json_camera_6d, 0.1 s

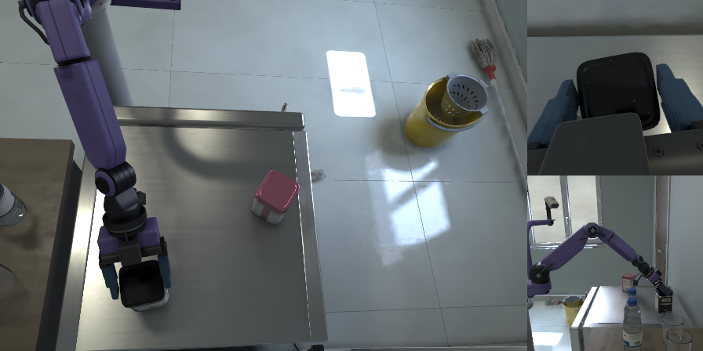R -223 198 715, 5 90 44, -97 16 -21, 81. Camera 1726, 14 -40 -91
{"arm": {"position": [-0.223, 0.198, 0.715], "rotation": [0.257, 0.413, -0.874, -0.965, 0.156, -0.210], "gripper": 0.081}}

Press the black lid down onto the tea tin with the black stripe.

{"arm": {"position": [-0.225, 0.203, 0.728], "rotation": [0.259, 0.419, -0.870, -0.965, 0.155, -0.212], "gripper": 0.071}}
